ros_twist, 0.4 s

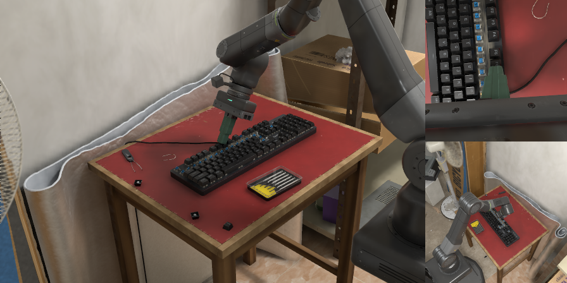R 596 83 45, 4 49 -87, 100 -6 1, 0. Base. Camera -246 918 710, 63 -60 -49, -71 -71 -5

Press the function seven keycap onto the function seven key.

twist: {linear: {x: 0.003, y: 0.000, z: 0.040}, angular: {x: 0.00, y: 0.00, z: 0.00}}
gripper: {position: 0.000}
cmd_vel: {linear: {x: 0.000, y: 0.000}, angular: {z: 0.000}}
